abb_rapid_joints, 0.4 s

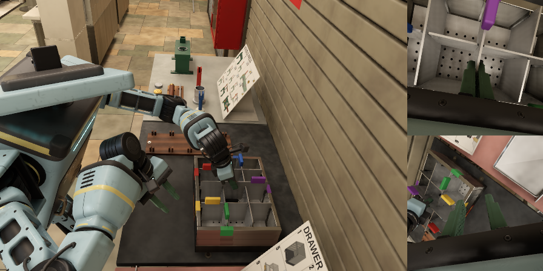R joints 120 48 -76 136 -104 96 126, 427 -167 292, 53 5 -84, -53 -76 -38, 33. L joints 94 14 -70 82 -133 92 66, 623 61 144, 44 4 -90, 11 -99 0, 3. Torso joints 446. Base. Camera 505 -709 938, -1 79 -61, 100 6 7
T_ROB_R: MoveAbsJ [120.3,47.8,-75.7,136.2,-103.5,95.8,126.1], vmax, fine, tool0;
T_ROB_R: g_MoveTo 32.8;
T_ROB_L: MoveAbsJ [94.5,14.4,-69.9,82.3,-133.5,92.2,66.0], vmax, fine, tool0;
T_ROB_L: g_MoveTo 2.7;
Set_torso [446.3];
Set_base [0.0,0.0,0.0];

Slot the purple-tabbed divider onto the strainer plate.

T_ROB_L: MoveAbsJ [93.1,14.5,-70.7,82.0,-134.6,90.5,66.3], vmax, fine, tool0;
T_ROB_L: g_MoveTo 0.0;
Set_base [-0.1,0.1,0.0];
